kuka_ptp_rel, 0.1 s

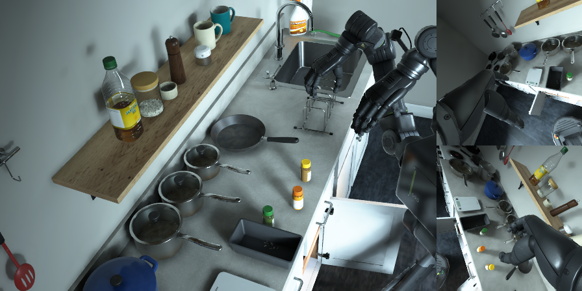R joints 13 133 42 93 126 -99 36, 261 -314 568, 0 0 -100, 99 -12 0, 56, tips 16 15 125, 21 85 126, 4 89 125, -12 91 122, -27 93 108. L joints 163 -3 -94 35 -64 115 -137, 300 -5 686, 0 0 -100, -100 0 0, 96, tips 15 12 123, 21 -106 124, 4 -106 125, -13 -107 122, -28 -104 102. Torso joints 368. Camera 908 758 1439, -19 -73 -65, -94 33 -10

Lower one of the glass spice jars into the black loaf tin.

R: PTP_REL {A1 -0.51, A2 -1.33, A3 -1.56, A4 3.65, A5 -1.99, A6 2.59, A7 2.55}
R: GRIP(60.4)
R: SET_thumb({thumb_x -1.6, thumb_y -21.6, thumb_z -0.1})
R: SET_index({index_x 0.0, index_y 9.0, index_z -0.6})
R: SET_middle({middle_x 0.0, middle_y 5.7, middle_z 0.0})
